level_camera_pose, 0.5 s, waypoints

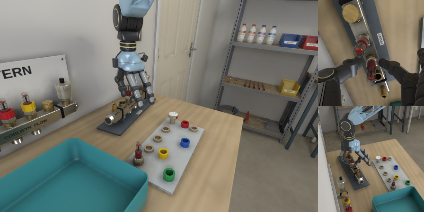R -106 281 642, 0 100 0, 74 0 -68, 32, tips 0 -29 175, 30 104 172, 0 27 177, -30 109 170. Camera 378, 3 45 89, 100 -7 0
R474570411500600500574500432032t500500500i500500500m500500500r500500500

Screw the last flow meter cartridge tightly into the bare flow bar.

R474563410500600500574500432038t500498501i500520485m500503501r500515489
